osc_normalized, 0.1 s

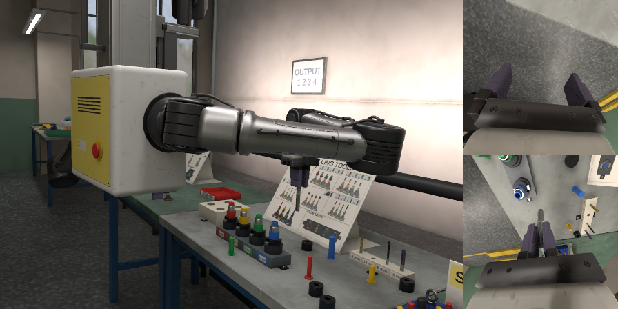R 443 -179 241, 0 -1 -100, 99 -17 0, 11. L 257 369 118, 0 0 -100, 0 -100 0, 94. Base. Camera -395 -918 458, 62 78 -13, 78 -62 4

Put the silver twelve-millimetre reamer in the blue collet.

[-0.071, 0.065, -0.021, 0.000, 0.000, 0.000, 0.85, 0.000, 0.000, 0.000, 0.000, 0.000, 0.000, -1.00, 0.000, 0.000, 0.000]
